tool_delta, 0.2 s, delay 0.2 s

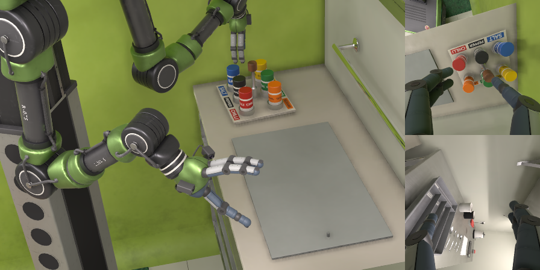R 3 840 1000, 91 20 -36, 19 -98 -8, 126, tips 0 -75 146, 12 74 147, -12 74 147. L 19 1030 1948, 0 100 1, 19 -1 98, 69, tips 0 44 145, 12 -43 147, -12 -42 146. Base. Camera 1246, -6 57 82, 99 10 0

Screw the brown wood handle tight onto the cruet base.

R500500500500500500500i500500500m500500500 L528442493500501474501t500500500i500500500m500499500 B500500500
